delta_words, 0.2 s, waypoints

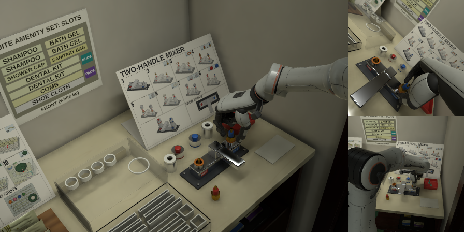R 145 881 945, 1 100 0, -82 1 57, 21, tips 21 37 177, 21 97 178, 9 61 105, -14 57 94, -31 56 84. Base. Camera 964, -4 64 77, 100 6 0

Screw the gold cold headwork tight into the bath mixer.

R right 0 tipnear 1 ccw 34 tipleft 1 close 4t501504499i500497500m500500500r500500500l500500500 B500500501
